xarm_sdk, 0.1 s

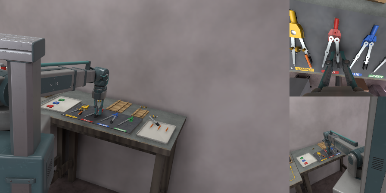R 563 -303 39, 0 -1 -100, -25 -97 1, 10. Base. Camera -797 -334 607, 94 -16 -31, -12 -98 13
arm.set_servo_cartesian([562.6, -302.6, 39.3, 179.7, -0.2, -14.5])
arm.set_gripper_position(92)
base.move(0.0, 0.0, 0.0)

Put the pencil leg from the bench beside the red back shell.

arm.set_servo_cartesian([561.1, -302.8, 35.7, 180.3, 0.1, -14.9])
arm.set_gripper_position(68)
base.move(0.1, 0.1, 0.0)
